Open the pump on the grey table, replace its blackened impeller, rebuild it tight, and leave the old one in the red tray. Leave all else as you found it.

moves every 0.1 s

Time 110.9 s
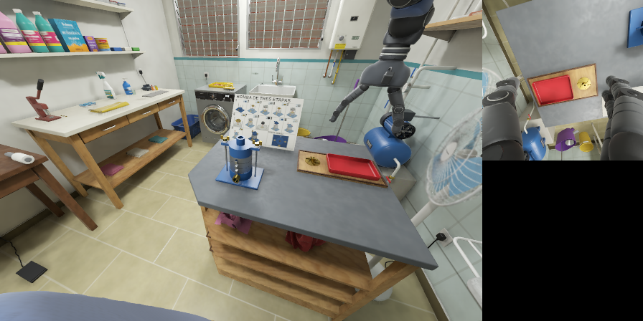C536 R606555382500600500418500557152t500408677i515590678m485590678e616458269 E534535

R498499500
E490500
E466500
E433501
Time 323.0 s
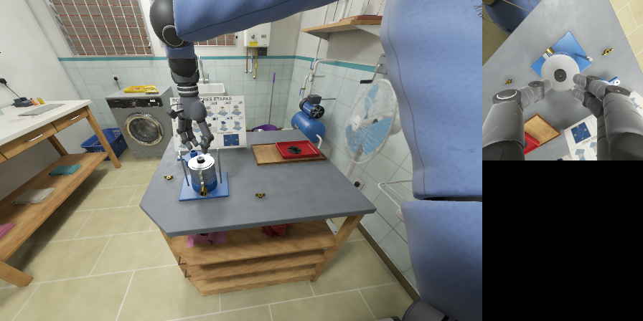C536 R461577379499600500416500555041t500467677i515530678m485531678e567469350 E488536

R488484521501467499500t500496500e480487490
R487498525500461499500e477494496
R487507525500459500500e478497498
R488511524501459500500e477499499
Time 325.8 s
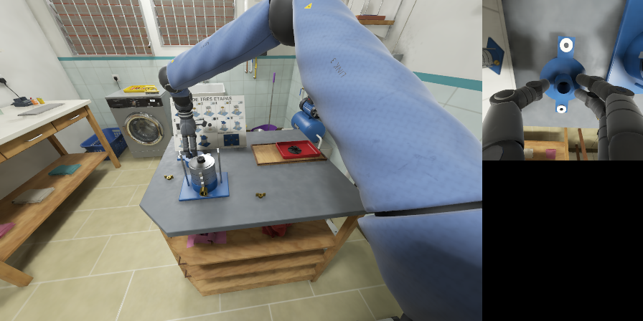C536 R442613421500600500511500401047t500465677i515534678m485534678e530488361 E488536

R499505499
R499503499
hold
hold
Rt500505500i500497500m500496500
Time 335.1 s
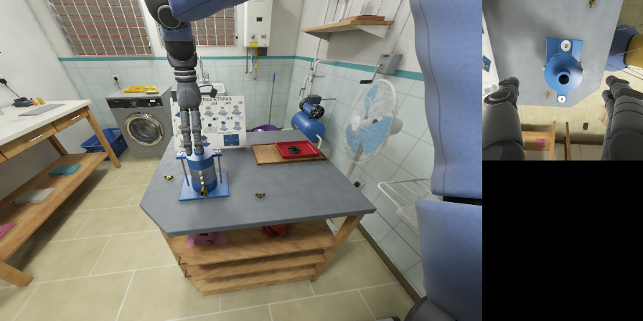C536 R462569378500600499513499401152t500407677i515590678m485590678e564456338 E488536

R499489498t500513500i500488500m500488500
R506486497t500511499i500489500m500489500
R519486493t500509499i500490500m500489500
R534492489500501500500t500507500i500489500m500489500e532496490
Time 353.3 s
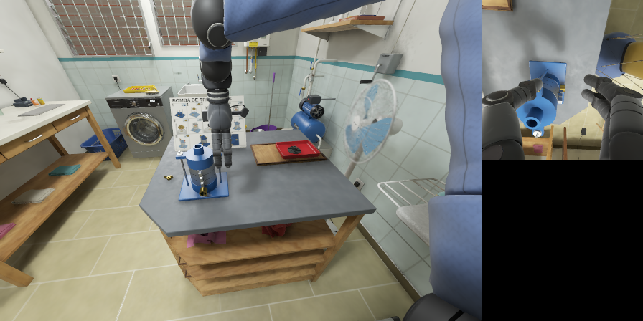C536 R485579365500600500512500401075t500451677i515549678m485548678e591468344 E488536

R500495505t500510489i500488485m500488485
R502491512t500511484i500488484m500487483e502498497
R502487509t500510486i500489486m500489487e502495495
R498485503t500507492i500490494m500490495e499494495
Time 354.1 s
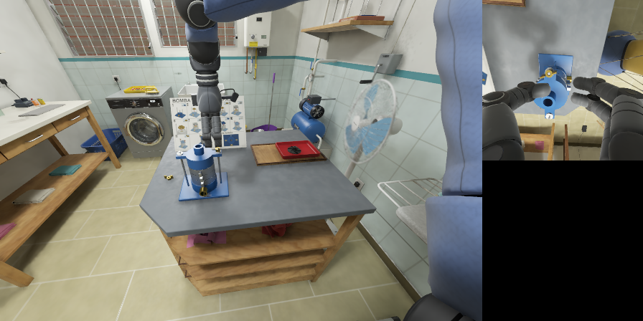C536 R475570372500600500512500401034t500469658i515526660m485525660e580463343 E488536

R447500515t500500499i500497499m500497499e448500509
R447500514t500503498i500494498m500494498e449503509
R448499514t500501500i500499500m500499500e449505508
R448499514t500506499i500497499m500497499e449506506
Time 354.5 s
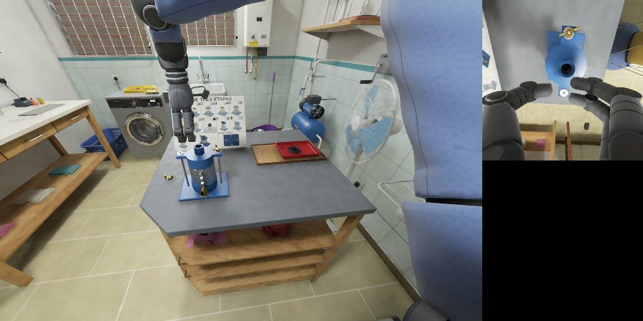C536 R453570379501600500512499401026t500473657i515521659m485521659e557463345 E488536

R447501514t500502501i500503501m500503501e448508504
R448504514t500501501e447511503
R451513514e450516506
R456524513e455521510
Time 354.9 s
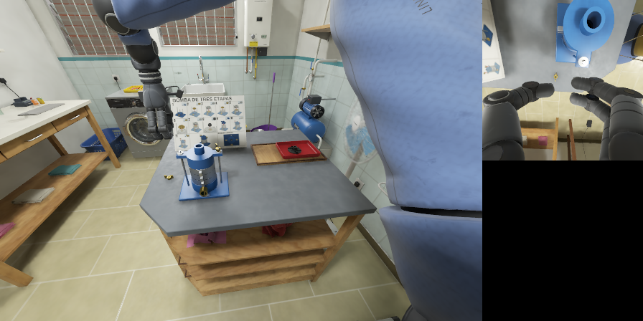C536 R431572385501600500512499401026t500475658i515523660m485524660e534467347 E488536

R465536510e464526514
R474545507e474530517
R483550505e484532519
R491552502e490532520
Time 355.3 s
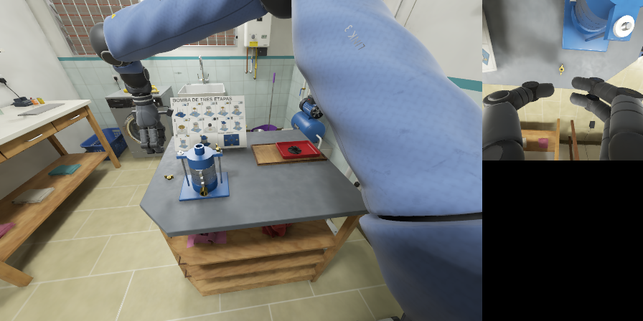C536 R419591389501600500512500401027t500475658i515524660m485524660e522478352 E488536

R496553500e495532521
R499551499e497531520
R500544499e498528516
R500535499e498524513
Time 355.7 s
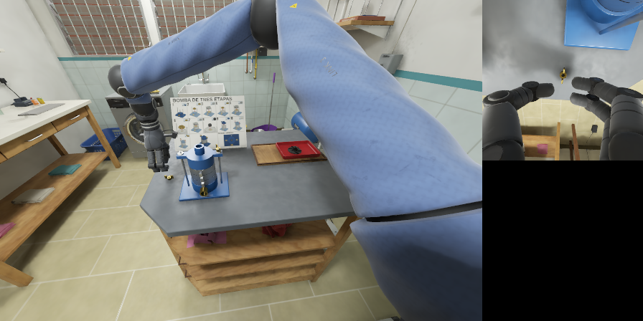C536 R418613390500600500513500401027t500475658i515524660m485524660e519491359 E488536

R500523499e498516509
R500514498
R500506498
hold
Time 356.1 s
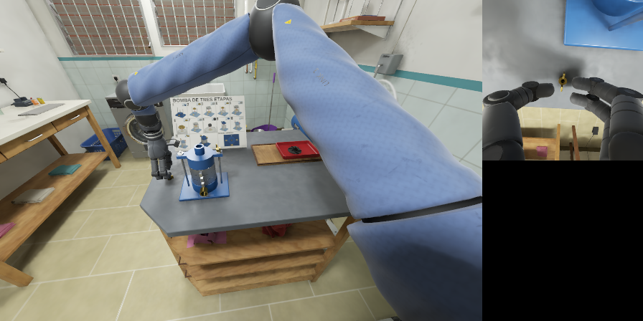C536 R418620389500600500513500401027t500475658i515524660m485524660e519495362 E488536

R500498500500501500500
hold
R499499499
R499501499500501500500
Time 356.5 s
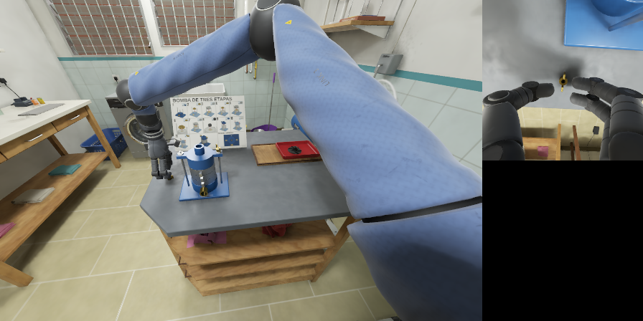C536 R418620390500600500512500401027t500475658i515524660m485524660e519495362 E488536

R499503499500503500500
R500508500500506500500
R500513500500506500500
R500515500500504500500
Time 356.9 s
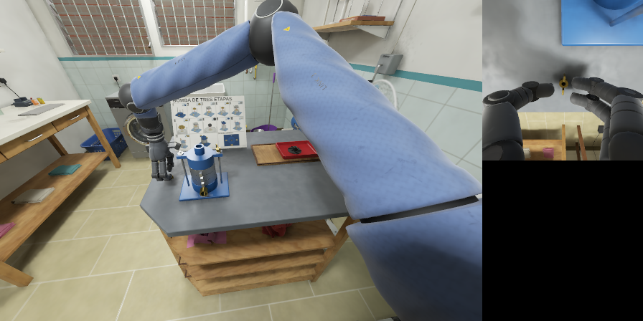C536 R418624390500600500505500400027t500475658i515524660m485524660e519498364 E488536

R499514499
R499512498
R499508499
hold
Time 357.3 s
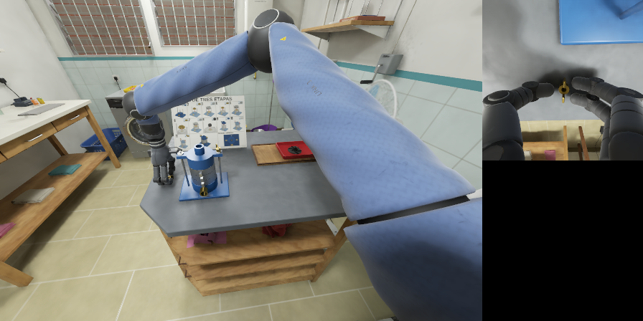C536 R418630390500600500503500400027t500475658i515524660m485524660e518502365 E488536

hold
hold
R500499498t500506500i500496500m500495500
hold
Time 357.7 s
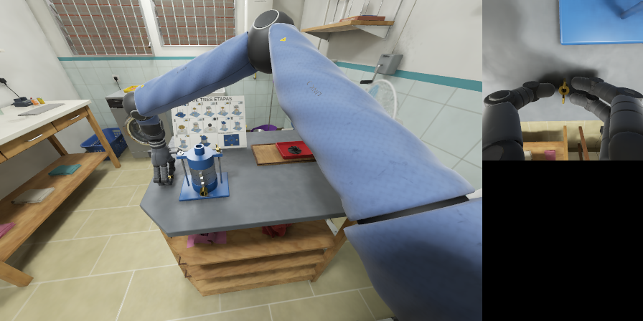C536 R418630390500600500504500400022t500477659i515522660m485522660e519502365 E488536

Ri500496500
Rt500503500i500496500m500495500
Rt500502500i500496500m500496500
Rt500503500i500496500m500495500
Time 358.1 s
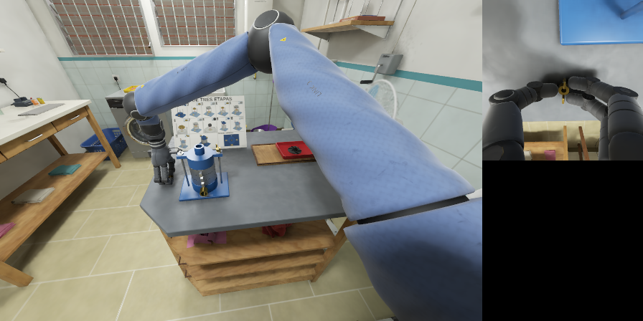C536 R418630390500600500504500400013t500481659i515518660m485517660e519502365 E488536

Rt500503500i500496500m500495500
Rt500504500i500496500m500495500
Rt500499500i500496500m500501500
Rt500500499i500501500m500499500
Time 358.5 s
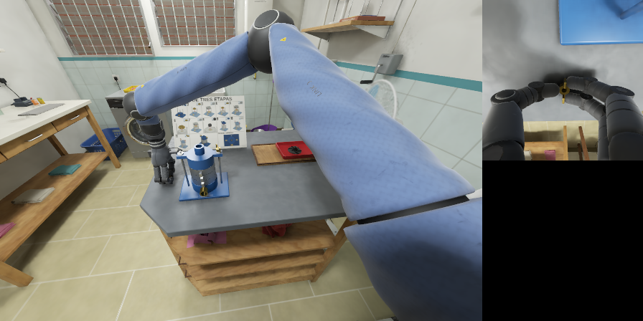C536 R418630390500600500504500400009t500483659i515514660m485514660e519502365 E488536

Rt500502498i500499499m500498499
Rm500497499
Rt500503499i500498499
hold
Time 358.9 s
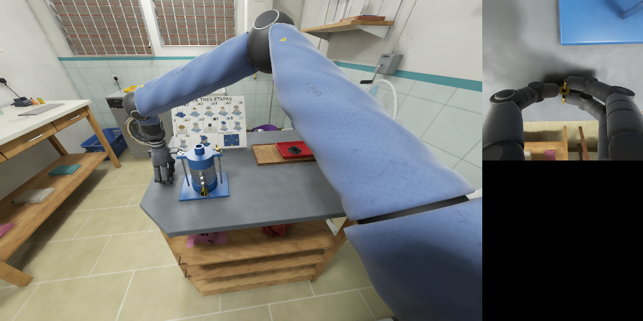C536 R418630390500600500504500400008t500483658i515515660m485514660e519502365 E488536

Rm500497499
Ri500498499
hold
R499496499
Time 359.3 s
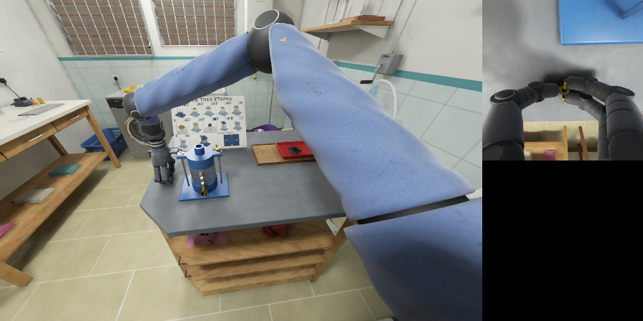C536 R418630390500600500504500400008t500483658i515514660m485513660e519502365 E488536

R499491499
R500481499
R500470499e501484492
R499460499e501477488
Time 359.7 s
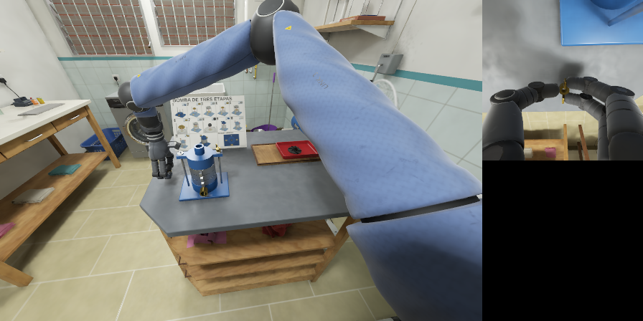C536 R418620390500600500504500400008t500483658i515514660m485513660e520497363 E488536

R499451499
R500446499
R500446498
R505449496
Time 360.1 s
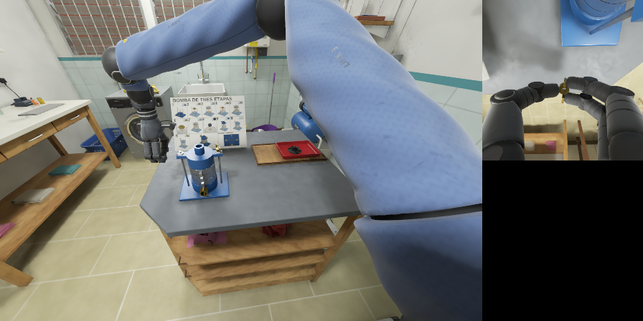C536 R419598390499600500504500400008t500484658i515514659m485513660e522485357 E488536

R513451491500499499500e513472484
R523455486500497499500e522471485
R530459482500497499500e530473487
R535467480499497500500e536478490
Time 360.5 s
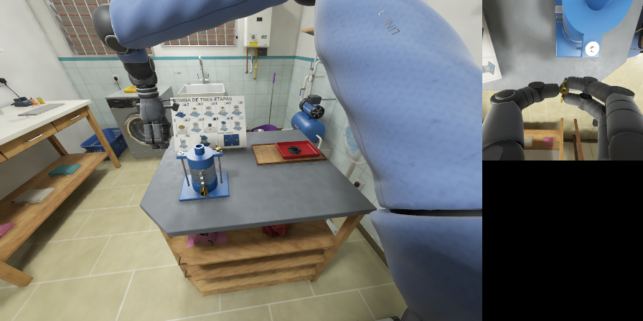C536 R430579384499600501507501400007t500484658i515514659m485512660e533472351 E488536

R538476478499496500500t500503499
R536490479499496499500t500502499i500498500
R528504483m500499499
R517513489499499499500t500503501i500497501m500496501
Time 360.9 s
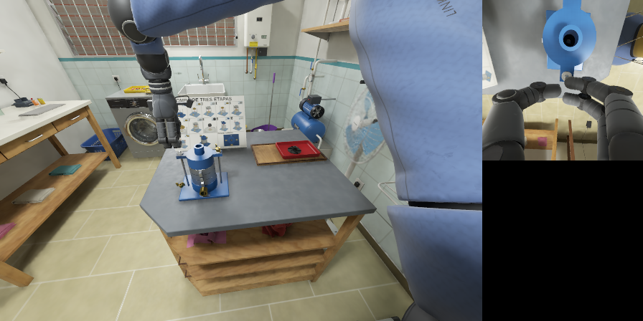C536 R443577376499600500511500401002t500487657i515512659m485511659e548467349 E488536

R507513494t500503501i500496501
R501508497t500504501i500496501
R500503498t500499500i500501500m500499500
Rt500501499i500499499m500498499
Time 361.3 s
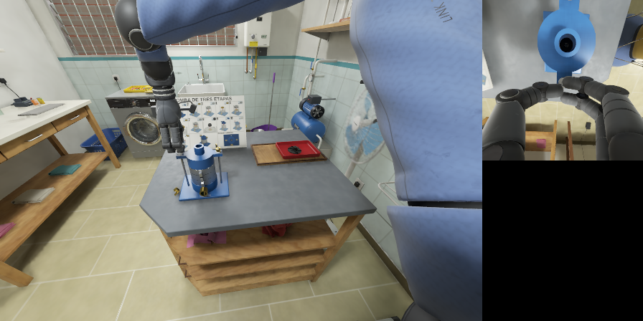C536 R445580375500600500512500401000t500489658i515509660m485507660e551469350 E488536

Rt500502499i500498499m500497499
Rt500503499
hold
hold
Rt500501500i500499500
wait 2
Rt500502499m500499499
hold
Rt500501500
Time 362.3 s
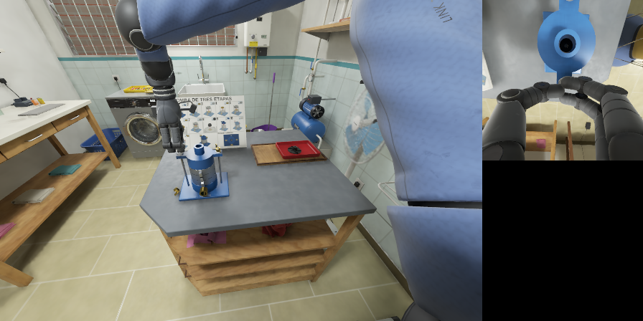C536 R445580375500600500512500401000t500492657i515507659m485505659e551469351 E488536

R499498499t500499501i500501501m500500501
R499492498t500487509i500512507m500512507
R497486497500502500500t500465517i500536517m500536517
R489484494500511500500t500448517i500556517m500552517
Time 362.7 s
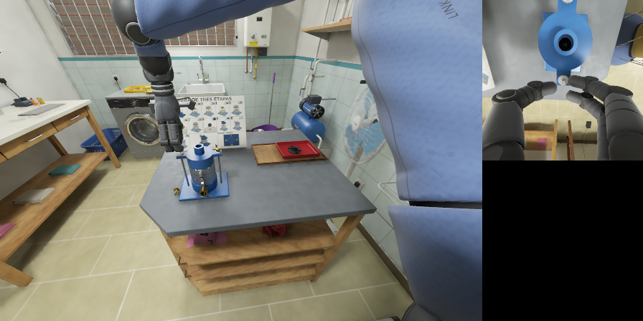C536 R444576375500600500508500400034t500470671i515528672m485526672e551468350 E488536

R479486490500522500500t500452510i500546510m500552511
R468492485500533499500i500531502
R460498481500541499500m500516499e463511504
R457501480500544500500t500496499i500507500e462513505
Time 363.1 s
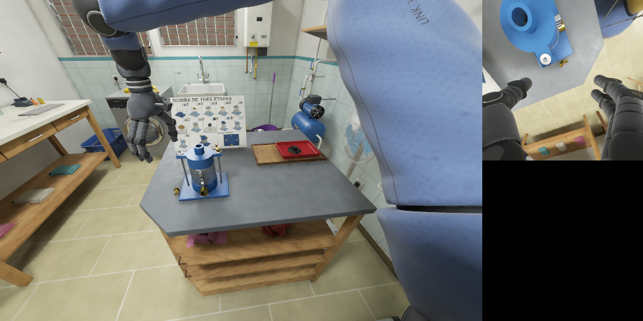C536 R430574369500600500457500410115t500431677i515568678m485568678e539470350 E488536

R460502481500544500500t500498499e464512503
R466510484501541500500m500501500e465501493
R473521487501537499500e468498489
R484535491502529498500e475511501
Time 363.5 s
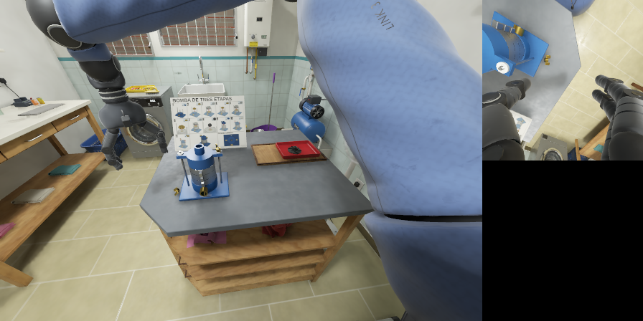C536 R416580363502600501414502449118t500429677i515570678m485570678e524471348 E488536

R495548496502522498500e483526515
R503553501501514499500e492531521
R507551502500507499500
R508542501500503500500
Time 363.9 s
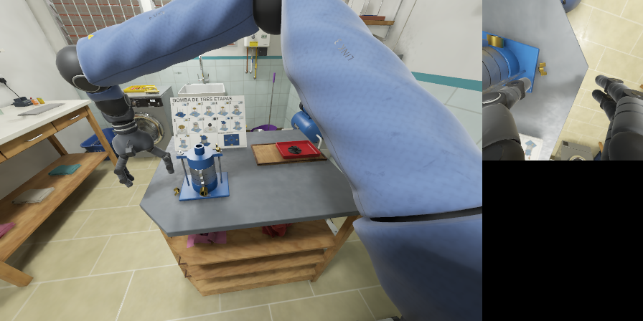C536 R418603363505600501406505466118t500429677i515570678m485570678e519483354 E488536

R507534501
R505522501
R503513500
R501505499
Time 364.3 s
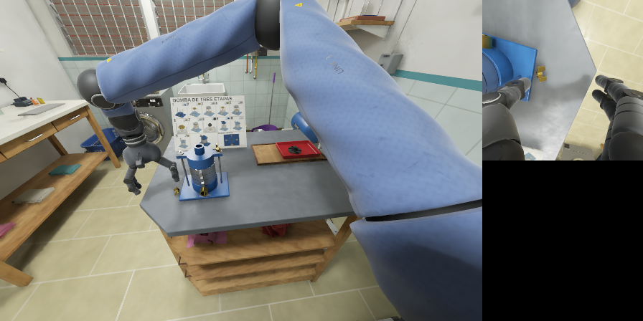C536 R420612364505600501406505466118t500429677i515570678m485570678e520490359 E488536

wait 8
R500499499
hold
hold
hold
R501504498500498500500
